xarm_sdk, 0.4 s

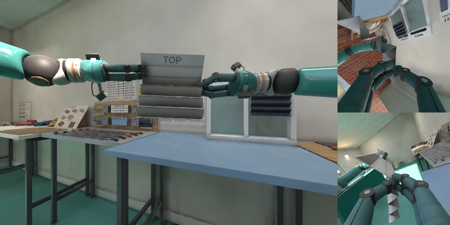R 576 -98 1063, 12 99 -2, 90 -12 -41, 0, tips 0 -1 143, 12 4 145, -12 4 145. L 563 82 1107, 28 -95 10, 83 30 47, 0, tips 0 11 146, 12 -7 147, -12 -7 147. Base. Head 0 0. Camera 186 0 983, 100 0 0, 0 -100 0
right.set_servo_cartesian([576.4, -97.8, 1063.3, -93.4, -65.5, -4.1])
right.set_gripper_position(0)
right.move_thumb(0.0, -0.6, 143.5)
right.move_index(11.5, 3.9, 144.8)
right.move_middle(-11.5, 3.5, 145.0)
left.set_servo_cartesian([563.3, 82.3, 1106.5, 77.6, 61.5, 5.4])
left.set_gripper_position(1)
left.move_thumb(0.0, 10.5, 145.8)
left.move_index(11.5, -6.9, 147.1)
left.move_middle(-11.5, -6.6, 146.8)
base.move(0.0, 0.0, 0.0)
head.move(-0.1, 0.1)

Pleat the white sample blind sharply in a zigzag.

right.set_servo_cartesian([578.6, -97.5, 1059.2, -93.9, -65.5, -3.5])
right.move_thumb(0.0, 25.5, 124.4)
right.move_index(11.5, -20.0, 130.0)
right.move_middle(-11.5, -18.9, 131.7)
left.set_servo_cartesian([574.1, 82.5, 1103.7, 93.4, 83.6, 21.2])
left.set_gripper_position(0)
left.move_thumb(0.0, -22.7, 122.7)
left.move_index(11.5, 16.7, 132.0)
left.move_middle(-11.5, 20.7, 130.5)
base.move(0.1, 0.1, 0.0)
